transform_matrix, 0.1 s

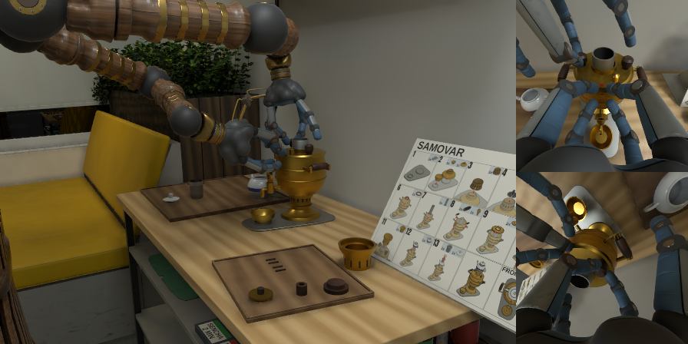R 769 68 229, 3 -21 -98, 99 17 0, 16, tips 0 -15 176, 116 0 177, 0 20 176, -115 0 177. L 684 17 195, 90 -2 -43, 30 -71 64, 30, tips 0 25 179, 24 1 179, 0 -25 179, -25 0 179. Base. Camera 38 -1150 451, 44 87 -22, 89 -46 -4
right matrix: -0.165 0.986 0.032 0.769 0.964 0.168 -0.207 0.068 -0.209 -0.004 -0.978 0.229; gripper: 0.016; thumb: 0.000 -0.015 0.176; index: 0.116 0.000 0.177; middle: 0.000 0.020 0.176; ring: -0.115 0.000 0.177
left matrix: 0.319 0.295 0.901 0.684 0.704 -0.710 -0.016 0.017 0.635 0.639 -0.434 0.195; gripper: 0.030; thumb: 0.000 0.025 0.179; index: 0.024 0.001 0.179; middle: 0.000 -0.025 0.179; ring: -0.025 0.000 0.179
base: 0.000 0.000 0.000

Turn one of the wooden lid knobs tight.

right matrix: -0.245 0.968 0.048 0.769 0.947 0.249 -0.204 0.066 -0.210 -0.004 -0.978 0.227; gripper: 0.001; thumb: 0.002 0.003 0.164; middle: -0.005 -0.007 0.158; ring: -0.116 0.000 0.177
left matrix: 0.319 0.302 0.898 0.686 0.704 -0.710 -0.012 0.017 0.634 0.636 -0.439 0.193; index: 0.022 -0.001 0.178; ring: -0.025 0.000 0.178
